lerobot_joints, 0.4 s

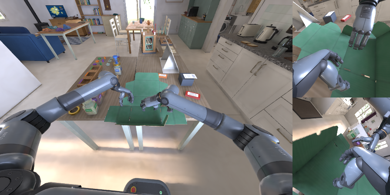R joints 46 41 -55 104 71 -54 -39, 556 12 878, 26 5 -97, -6 100 4, 60, tips 17 9 123, 27 85 125, 6 85 125, -16 85 121. L joints 46 56 -46 96 84 -70 2, 579 177 903, -35 -2 -94, -70 68 24, 61, tips 16 -8 124, 27 -86 125, 6 -86 125, -16 -86 121. Torso joints 664. Base. Head 4 45. Camera 131 6 1421, 70 5 -71, 7 -100 0
{"right_j1.pos": 45.5, "right_j2.pos": 40.8, "right_j3.pos": -54.9, "right_j4.pos": 103.7, "right_j5.pos": 71.0, "right_j6.pos": -53.6, "right_j7.pos": -39.0, "right_grip.pos": 62, "right_thumb_x.pos": 16.6, "right_thumb_y.pos": 8.8, "right_thumb_z.pos": 123.3, "right_index_x.pos": 27.0, "right_index_y.pos": 84.7, "right_index_z.pos": 124.6, "right_middle_x.pos": 5.6, "right_middle_y.pos": 84.9, "right_middle_z.pos": 124.8, "right_ring_x.pos": -16.0, "right_ring_y.pos": 84.9, "right_ring_z.pos": 121.0, "left_j1.pos": 45.7, "left_j2.pos": 56.0, "left_j3.pos": -46.0, "left_j4.pos": 95.7, "left_j5.pos": 84.3, "left_j6.pos": -69.6, "left_j7.pos": 1.6, "left_grip.pos": 64, "left_thumb_x.pos": 16.3, "left_thumb_y.pos": -7.9, "left_thumb_z.pos": 123.8, "left_index_x.pos": 27.1, "left_index_y.pos": -85.7, "left_index_z.pos": 124.8, "left_middle_x.pos": 5.6, "left_middle_y.pos": -85.9, "left_middle_z.pos": 124.9, "left_ring_x.pos": -16.1, "left_ring_y.pos": -85.9, "left_ring_z.pos": 121.1, "t1.pos": 664.2, "forward.pos": 0.0, "left.pos": 0.0, "turn_left.pos": 0.0, "pan.pos": 4.0, "tilt.pos": 45.4}

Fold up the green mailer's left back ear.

{"right_j1.pos": 43.5, "right_j2.pos": 37.9, "right_j3.pos": -57.5, "right_j4.pos": 99.2, "right_j5.pos": 68.8, "right_j6.pos": -49.9, "right_j7.pos": -41.6, "right_grip.pos": 62, "right_thumb_x.pos": 16.7, "right_thumb_y.pos": 8.6, "right_thumb_z.pos": 123.3, "right_index_x.pos": 27.5, "right_index_y.pos": 84.8, "right_index_z.pos": 124.6, "right_middle_x.pos": 5.6, "right_middle_y.pos": 85.2, "right_middle_z.pos": 124.8, "right_ring_x.pos": -16.5, "right_ring_y.pos": 85.1, "right_ring_z.pos": 121.0, "left_j1.pos": 50.1, "left_j2.pos": 56.2, "left_j3.pos": -48.0, "left_j4.pos": 85.5, "left_j5.pos": 83.3, "left_j6.pos": -75.5, "left_j7.pos": 20.9, "left_grip.pos": 63, "left_thumb_x.pos": 16.4, "left_thumb_y.pos": -7.6, "left_thumb_z.pos": 123.8, "left_index_x.pos": 27.1, "left_index_y.pos": -85.5, "left_index_z.pos": 124.8, "left_middle_x.pos": 5.6, "left_middle_y.pos": -84.9, "left_middle_z.pos": 124.9, "left_ring_x.pos": -16.1, "left_ring_y.pos": -86.3, "left_ring_z.pos": 121.3, "t1.pos": 663.9, "forward.pos": 0.0, "left.pos": 0.0, "turn_left.pos": 0.0, "pan.pos": 3.9, "tilt.pos": 45.5}
